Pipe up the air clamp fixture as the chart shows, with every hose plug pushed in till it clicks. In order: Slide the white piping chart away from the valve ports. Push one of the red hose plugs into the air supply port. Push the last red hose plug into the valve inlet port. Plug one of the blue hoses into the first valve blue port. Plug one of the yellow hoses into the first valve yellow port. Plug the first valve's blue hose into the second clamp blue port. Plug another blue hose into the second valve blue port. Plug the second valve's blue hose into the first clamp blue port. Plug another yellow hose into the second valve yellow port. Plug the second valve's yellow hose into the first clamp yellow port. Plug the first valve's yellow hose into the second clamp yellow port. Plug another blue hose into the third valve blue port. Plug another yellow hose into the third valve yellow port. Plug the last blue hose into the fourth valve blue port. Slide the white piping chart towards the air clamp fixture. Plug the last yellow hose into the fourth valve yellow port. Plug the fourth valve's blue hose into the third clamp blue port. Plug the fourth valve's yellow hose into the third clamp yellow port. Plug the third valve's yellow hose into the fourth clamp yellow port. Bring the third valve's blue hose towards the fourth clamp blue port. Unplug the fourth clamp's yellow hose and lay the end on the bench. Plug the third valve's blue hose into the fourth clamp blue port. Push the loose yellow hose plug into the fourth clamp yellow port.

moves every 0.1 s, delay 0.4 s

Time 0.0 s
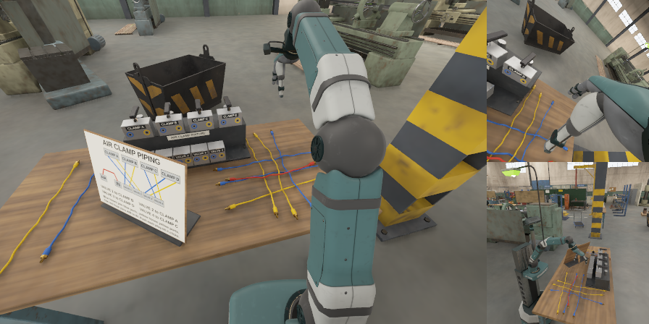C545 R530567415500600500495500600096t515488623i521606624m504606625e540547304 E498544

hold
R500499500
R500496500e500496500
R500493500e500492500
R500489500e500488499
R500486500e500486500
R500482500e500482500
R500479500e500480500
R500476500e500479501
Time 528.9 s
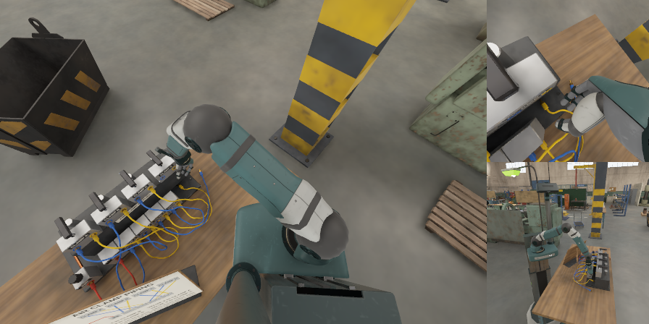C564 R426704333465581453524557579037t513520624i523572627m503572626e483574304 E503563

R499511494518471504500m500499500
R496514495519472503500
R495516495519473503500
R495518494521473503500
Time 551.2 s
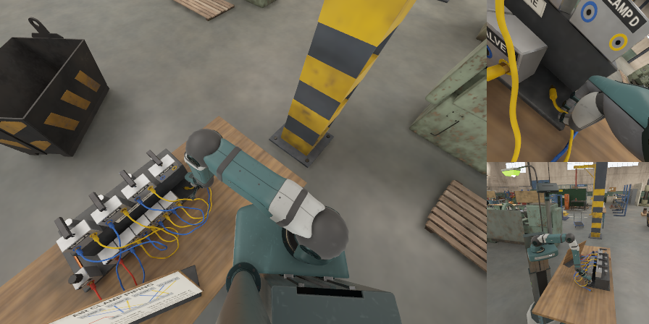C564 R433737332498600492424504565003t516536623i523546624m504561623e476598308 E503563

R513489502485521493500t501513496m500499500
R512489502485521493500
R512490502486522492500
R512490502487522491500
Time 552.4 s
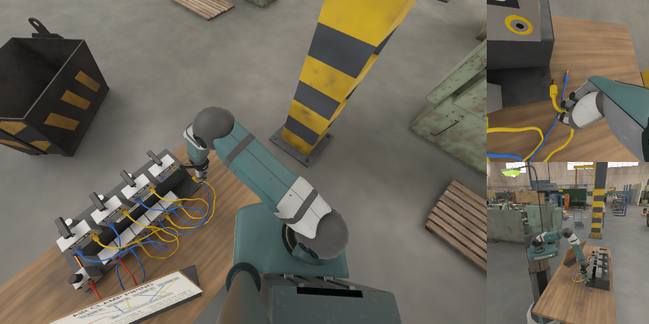C564 R447723332493581442505559581001t516536623i525546624m504559623e484585312 E503563

hold
hold
Rt502513496
hold
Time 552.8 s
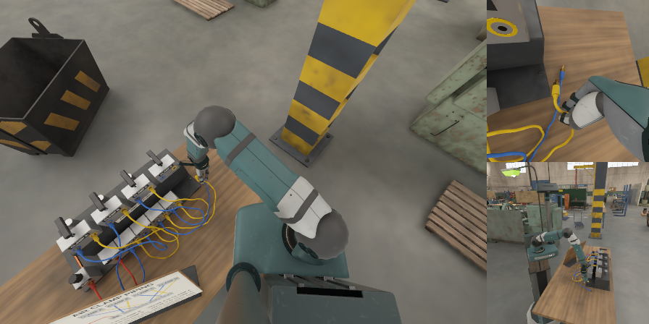C564 R447722332493580440510560579001t514536623i521547625m504558623e484585312 E503563

R500500501
hold
Ri497489495
hold
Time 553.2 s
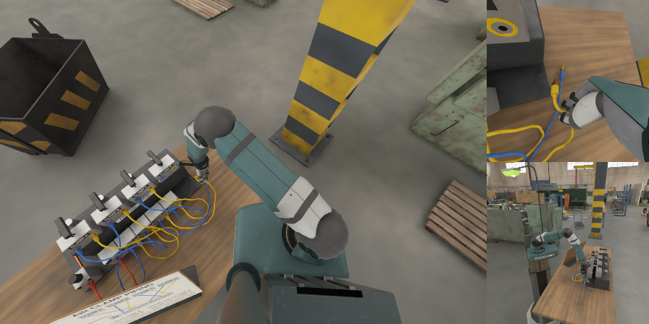C564 R447722332493580440510560579001t515537623i523547625m504558623e484585312 E503563

hold
Ri495490496
hold
hold
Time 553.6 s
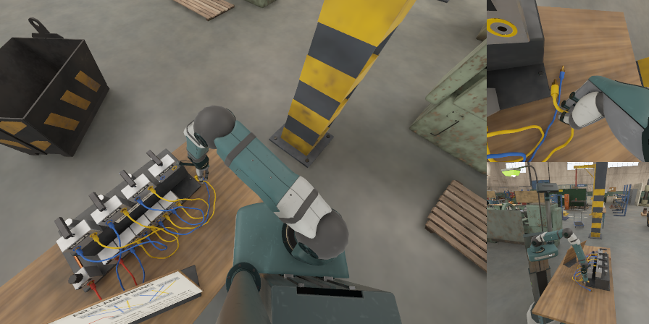C564 R447722332493580440510560579000t516537623i524547625m504558624e484585313 E503563

Ri499488495m500499500
hold
hold
hold
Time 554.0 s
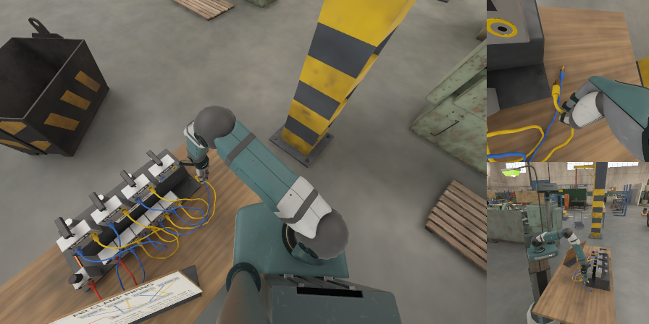C564 R447722332493580440510560579001t513537624i519548625m504558624e484585312 E503563

hold
hold
R507500499500505500500
R514500498500510500500
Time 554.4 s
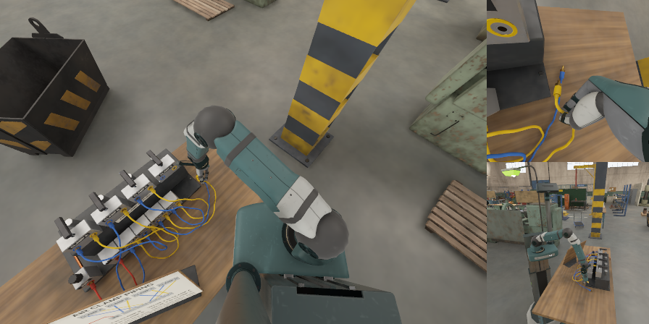C564 R447722332493580440510560579001t512537623i517548625m504557624e484585312 E503563

R523500496500516500500
R530500495500521500500
R534499495500525500500
R536499494500526500500
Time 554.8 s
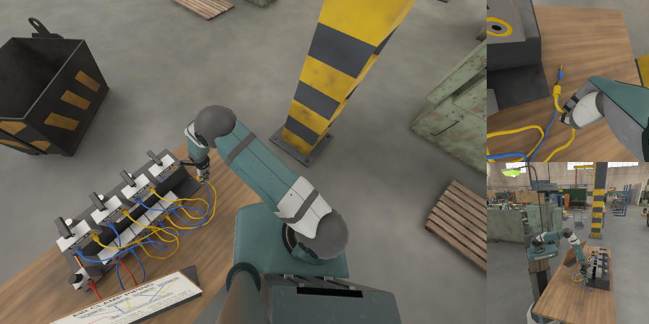C564 R450722332489580441515560578001t512537623i517548625m504557624e485584313 E503563

R536500494500526500500
R536501494500527500500
R535500493500527500500
R534500493500526500500
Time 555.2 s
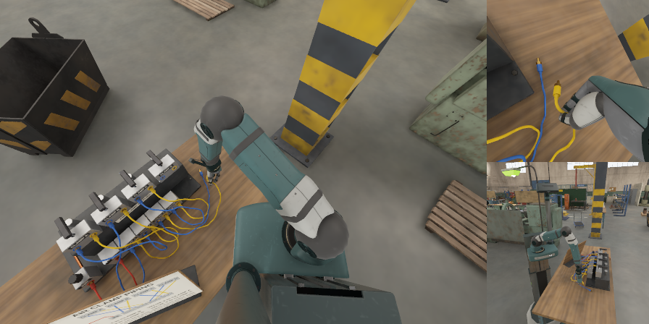C564 R462722330470580448540560569001t512537623i517548625m504557624e490579315 E503563

R533502492499526500500
R531505490499527500500
R528508488500527500500
R525510487500526500500
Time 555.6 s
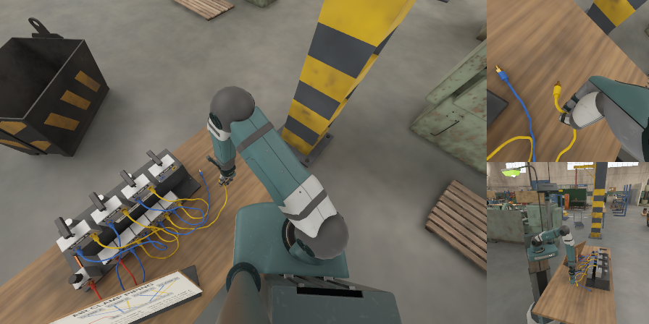C564 R476722328452580464563560549001t512537623i517548625m504557624e495576318 E503563

R524512486500526500500
R523514486500526499500
R522518486499525499500
R520522487500523499500
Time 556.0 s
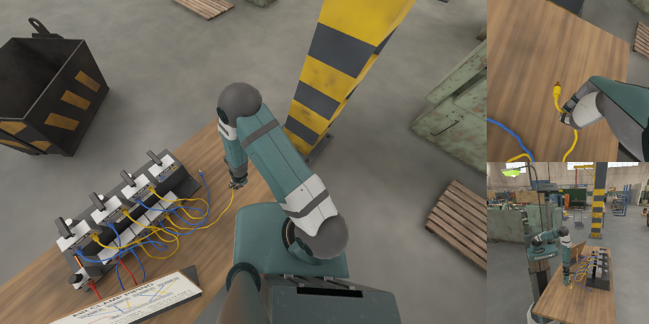C564 R488725324442580484577560521000t512537623i517548624m504557624e498578322 E503563

R514525491500516500500
R507526496500508500500
R503522499500503500500
R501516499
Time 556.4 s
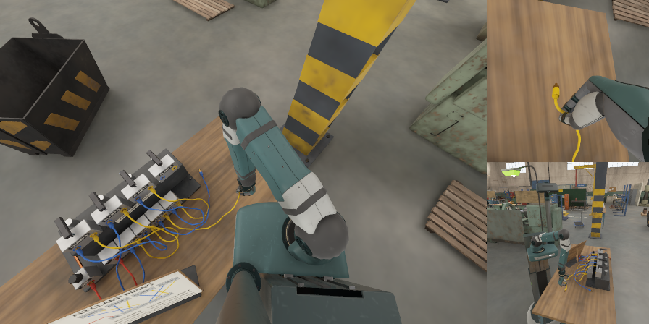C564 R497732320440580505580560492000t512537623i517548624m504557624e497586325 E503563

R500508499
hold
R500500500
hold
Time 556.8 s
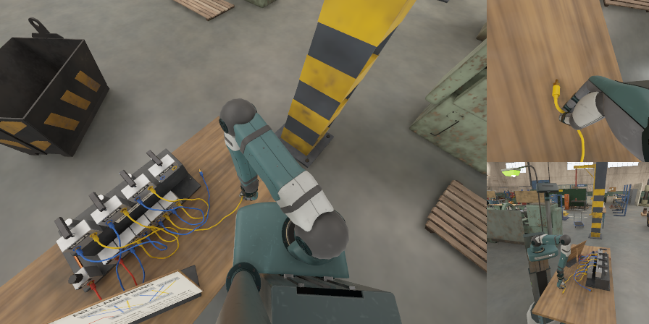C564 R499742319441580510579560486000t512537623i517548624m504557624e496596328 E503563

Ri502489496
Rt504504499i503496499m500506501
Rt503488501i502516502m500516502
Rt502477501i502529502m500522502
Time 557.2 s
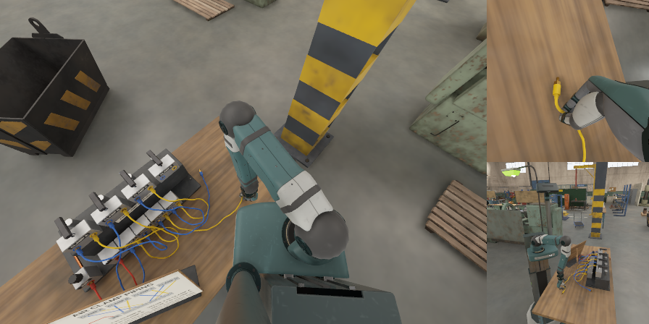C564 R499742319441580510579560486000t512537623i517548624m504557624e496597328 E503563

Rt502475501i501533500m500518501
Rt500484500i501522499m500514500
Ri501512499m500514501
Ri500510500m500513501
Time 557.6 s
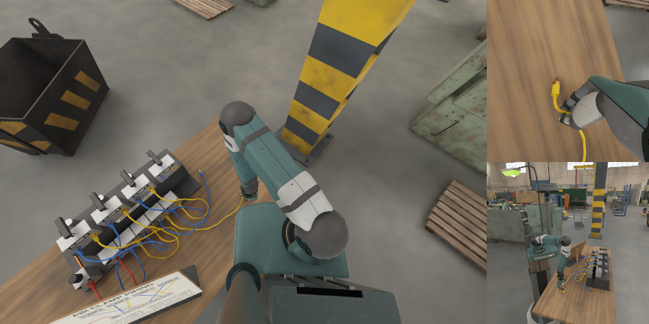C564 R499742319441580510579560486021t515528624i520560626m504569625e496597328 E503563

Ri500511500m500513501
Ri500512500m500514501
Ri501512500m500514501
Ri501513500m499515501
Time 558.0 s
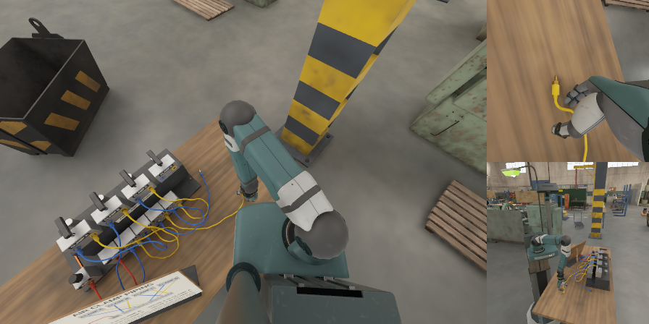C564 R499742319441580510579560486049t515512624i521575625m504576624e496596328 E503563

hold
Ri500513500m499515501
R503504499500501500500i500514500m499515501
R509501498500503500500m500516501
R515495496500504500500i501514501
R514484496501503501500i501513501m500514502
R509473498501502501500m500508501
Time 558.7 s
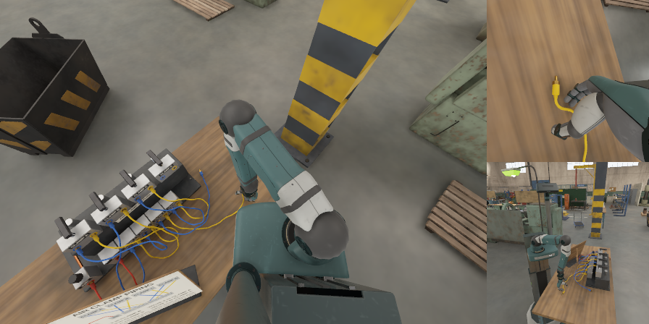C564 R499741319441580510579560486052t515512624i521578624m504579624e496595328 E503563

R503467499i500495500m500494500
R501467500i499490500m500488500
R500474500i499490500m500489499
R500482500m500493500
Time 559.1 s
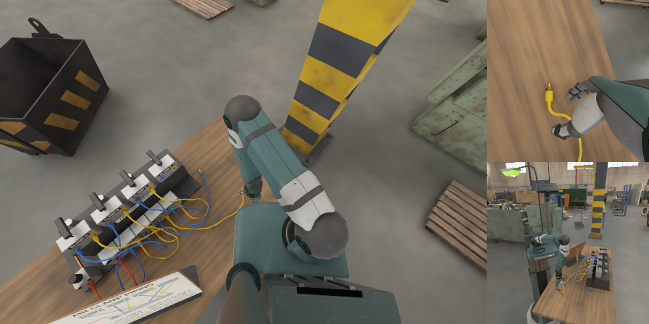C564 R504735318441580513578560483067t515512624i522593626m504595626e500589329 E503563

R500491500
Ri500499500m500499500
hold
hold
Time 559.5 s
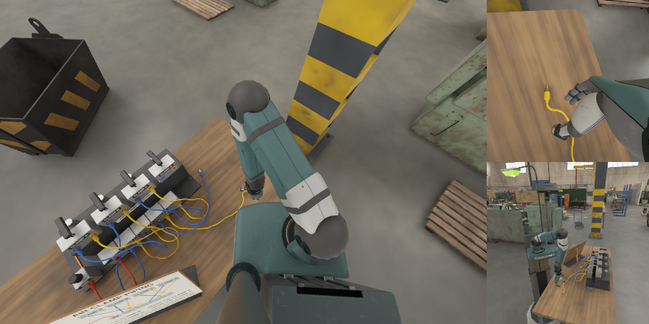C564 R504724318441580513578560483056t515512624i521582626m504583625e503578325 E503563

R495499503501495500500t500504500i500495500m500495500
R490498506502489501500t500505500
R483497509504482502500i500495500m500495500
R477497512506475503500t500504500i500495500m500495500
R471496515507470503500t500504500i500495500m500495500
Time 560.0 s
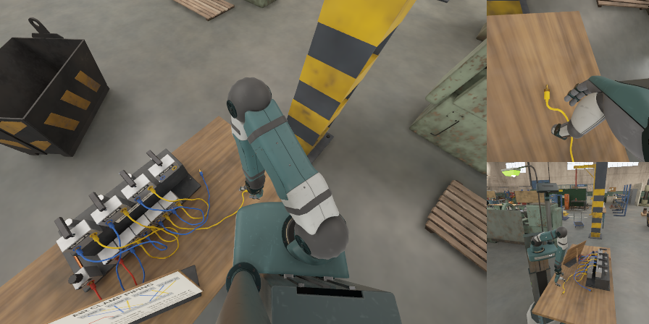C564 R504723318441580513578560483054t515512624i521582626m504581625e503576325 E503563

R469495516508469502500t500504500i500494500m500495500
R468495517509468502500t500504500i500494500m500495500
R468495516510467502500t500504500i500494500m500495500
R468494516510467501500t500504500i500494500m500495500
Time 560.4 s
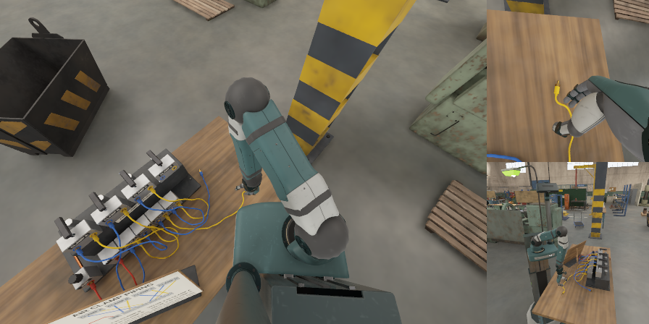C564 R496722322437577500577563510042t515517624i521575626m504575625e501575322 E503563

R467494516510468500500t500504500i500494500m500495500
R467495516511468500500t500505500i500494500m500495500
R467496515512468500500t500505500i500494500m500495500
R467498515512469499500t500505500i500494500m500495500
